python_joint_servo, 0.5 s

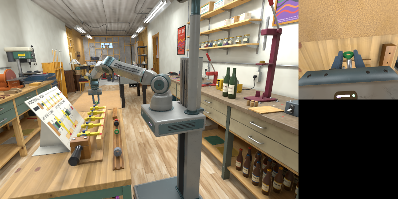R joints 31 68 -45 60 45 68 22, 483 -522 73, 0 0 -100, -100 7 0, 29. Torso joints 592. Base. Camera 409 988 457, -25 -93 -25, -96 27 -3
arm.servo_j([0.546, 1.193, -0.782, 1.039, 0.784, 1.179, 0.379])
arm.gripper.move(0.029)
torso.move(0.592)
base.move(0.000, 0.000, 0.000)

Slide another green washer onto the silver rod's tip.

arm.servo_j([0.520, 1.173, -0.780, 1.090, 0.784, 1.156, 0.372])
arm.gripper.move(0.000)
